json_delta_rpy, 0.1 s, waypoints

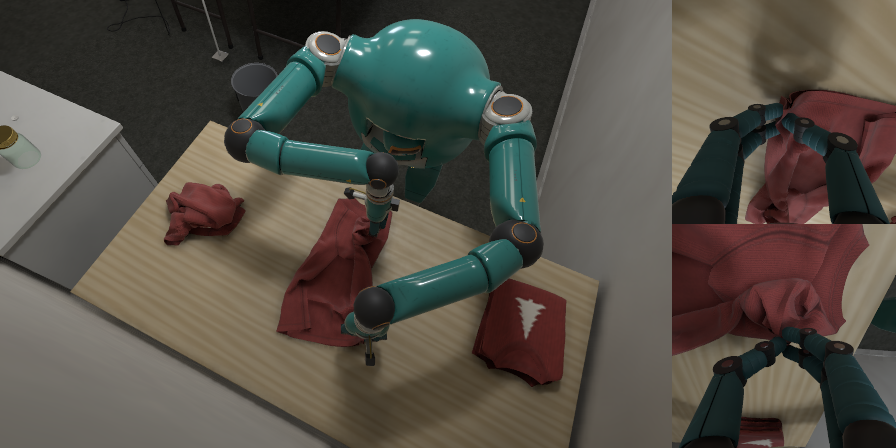R 378 55 72, -1 9 -100, -99 -14 -1, 0, tips 0 -6 144, 12 6 145, -12 5 145. L 634 129 49, 0 -1 -100, 41 -91 1, 0, tips 0 6 142, 12 -8 144, -12 -8 145. Base. Camera 818 139 950, -41 -18 -90, -43 90 1

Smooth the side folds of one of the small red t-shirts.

{"right": {"position": {"x": 0.9, "y": 0.4, "z": -0.8}, "rotation": {"roll": -0.1, "pitch": 0.0, "yaw": 0.0}, "thumb": {"thumb_x": 0.0, "thumb_y": 5.6, "thumb_z": -2.4}, "index": {"index_x": 0.0, "index_y": -5.7, "index_z": -2.3}, "middle": {"middle_x": 0.0, "middle_y": -4.7, "middle_z": -2.1}}, "left": {"position": {"x": 1.1, "y": 0.5, "z": 0.3}, "rotation": {"roll": 0.0, "pitch": 0.0, "yaw": 0.1}, "thumb": {"thumb_x": 0.0, "thumb_y": -3.1, "thumb_z": -1.2}, "index": {"index_x": 0.0, "index_y": 2.5, "index_z": -0.9}, "middle": {"middle_x": 0.0, "middle_y": 2.6, "middle_z": -1.3}}, "base": {"forward": 0.2, "left": 0.0, "turn_left": 0.0}}
